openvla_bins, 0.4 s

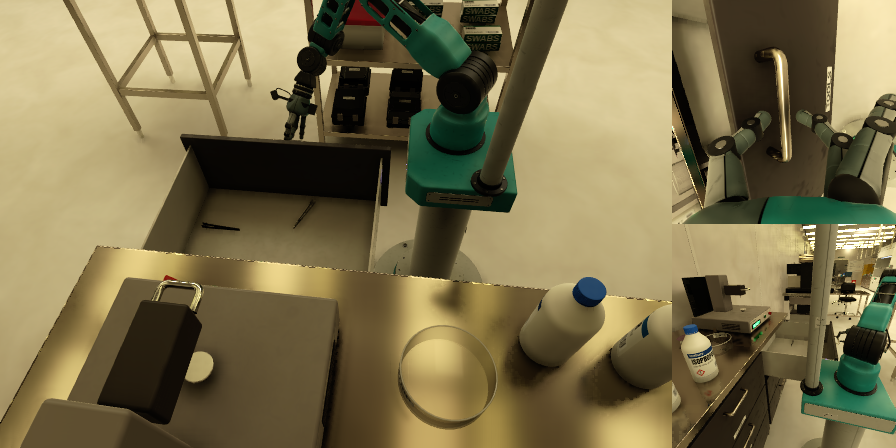R -142 -261 1330, -32 92 22, 14 -18 97, 24, tips 0 -21 122, 19 85 110, 0 18 123, -19 85 110. Camera 1103, -5 -59 -80

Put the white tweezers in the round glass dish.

131 94 79 170 111 129 60 128 128 128 128 129 127 128 128 128 128 129 127
